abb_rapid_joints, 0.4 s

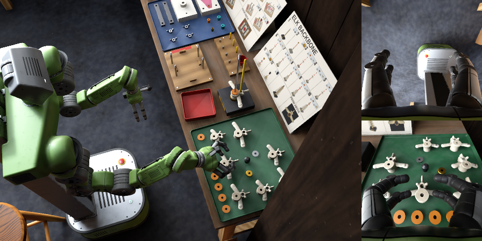R joints 13 -10 69 77 43 -103 112, 641 -278 889, 80 2 -61, 2 -100 0, 44, tips 18 -30 130, 18 30 130, -18 30 130, -18 -30 131. L joints -3 -63 96 83 113 156 -154, 342 183 715, 0 0 -100, 0 -100 0, 126, tips 18 74 147, 18 -74 147, -18 -74 147, -18 74 147. Torso joints 477. Base. Camera 401 -746 2196, 7 47 -88, 96 -28 -7
T_ROB_R: MoveAbsJ [13.2,-9.7,69.4,77.2,43.5,-102.7,112.3], vmax, fine, tool0;
T_ROB_R: g_MoveTo 43.6;
T_ROB_R: Set_thumb [18.4,-29.7,130.3];
T_ROB_R: Set_index [18.4,29.9,130.4];
T_ROB_R: Set_middle [-18.4,29.7,130.3];
T_ROB_R: Set_ring [-18.4,-29.8,130.5];
T_ROB_L: MoveAbsJ [-2.9,-63.4,96.2,83.1,112.9,156.2,-154.2], vmax, fine, tool0;
T_ROB_L: g_MoveTo 126.1;
T_ROB_L: Set_thumb [18.4,74.0,146.6];
T_ROB_L: Set_index [18.4,-74.1,146.5];
T_ROB_L: Set_middle [-18.4,-74.1,146.5];
T_ROB_L: Set_ring [-18.4,74.1,146.5];
Set_torso [477.0];
Set_base [0.0,0.0,0.0];

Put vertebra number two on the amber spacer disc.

T_ROB_R: MoveAbsJ [12.6,-10.1,68.3,77.9,41.6,-101.1,111.9], vmax, fine, tool0;
T_ROB_R: g_MoveTo 43.3;
T_ROB_R: Set_thumb [18.4,-29.8,130.3];
T_ROB_R: Set_index [18.4,30.0,130.4];
T_ROB_R: Set_middle [-18.4,29.8,130.3];
T_ROB_R: Set_ring [-18.4,-29.7,130.5];
Set_base [0.0,0.1,0.0];
